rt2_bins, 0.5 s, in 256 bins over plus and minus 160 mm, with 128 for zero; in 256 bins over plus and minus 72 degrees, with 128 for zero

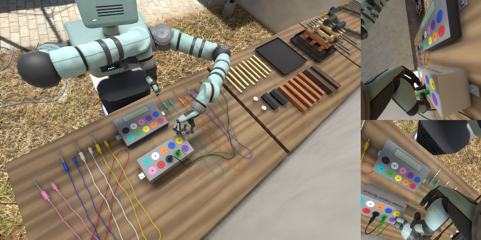R 444 67 1035, 92 2 -40, -39 26 -88, 11, tips 14 23 91, 15 56 92, 5 37 63. L 607 111 942, 68 -26 -69, 30 95 -6, 10, tips 12 -24 89, 15 -55 91, 5 -37 56. Base. Camera 794 -104 1584, -35 32 -88, 46 88 14

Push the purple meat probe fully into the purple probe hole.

0 128 128 128 128 128 128 222 128 128 128 128 128 128 128 128 128 81 185 106 140 183 144 221 129 129 129 128 128 128 128 128 131 128 128 128
